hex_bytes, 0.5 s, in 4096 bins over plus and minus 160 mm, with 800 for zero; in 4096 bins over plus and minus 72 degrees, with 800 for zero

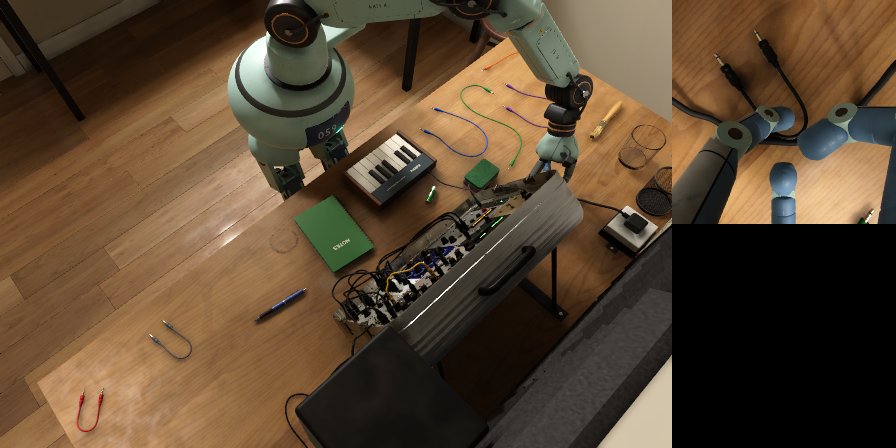R 499 1060 698, 2 87 -49, -81 30 50, 10, tips 0 0 146, 16 10 108, -17 9 108. Base. Camera 1099, -2 87 50, 100 3 0

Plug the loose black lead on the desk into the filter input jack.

8C66AC7CB72B72096DEE0800800800800800800800800800800800800
